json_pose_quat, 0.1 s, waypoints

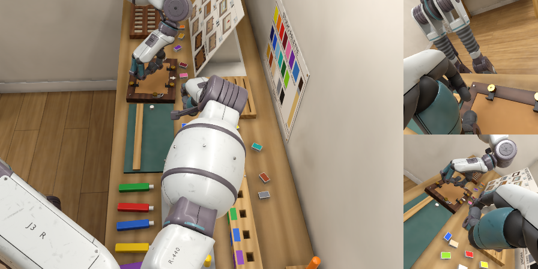R 545 -56 202, 2 14 -99, 15 98 14, 0, tips 44 96 117, 40 136 149, 7 50 80. L 496 282 71, -1 0 -100, 91 41 -1, 8, tips 24 -38 133, 26 -78 135, 9 -54 93. Base. Camera 285 -734 988, 25 60 -76, 94 -34 4
{"right": {"position": [0.545, -0.056, 0.202], "rotation": [0.004, 0.074, 0.995, 0.071], "gripper": 0.000, "thumb": [0.044, 0.096, 0.117], "index": [0.040, 0.136, 0.149], "middle": [0.007, 0.050, 0.080]}, "left": {"position": [0.496, 0.282, 0.071], "rotation": [0.004, -0.542, -0.841, 0.003], "gripper": 0.008, "thumb": [0.024, -0.038, 0.133], "index": [0.026, -0.078, 0.135], "middle": [0.009, -0.054, 0.093]}, "base": [0.000, 0.000, 0.000]}

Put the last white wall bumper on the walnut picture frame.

{"right": {"position": [0.545, -0.056, 0.201], "rotation": [0.005, 0.073, 0.995, 0.072], "thumb": [0.045, 0.096, 0.118]}, "left": {"position": [0.488, 0.237, 0.062], "rotation": [0.006, -0.555, -0.832, 0.008], "thumb": [0.024, -0.037, 0.133], "index": [0.026, -0.078, 0.136]}}
